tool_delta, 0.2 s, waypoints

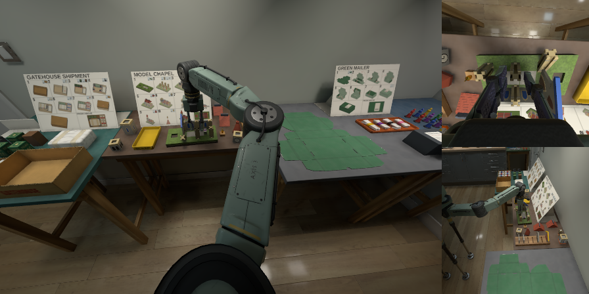R -118 411 594, 0 100 -1, -99 0 -13, 33. Base. Head -5 43. Camera 1347, 0 68 73, 100 0 0

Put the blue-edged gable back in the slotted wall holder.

R497504465500498499487 B500500500
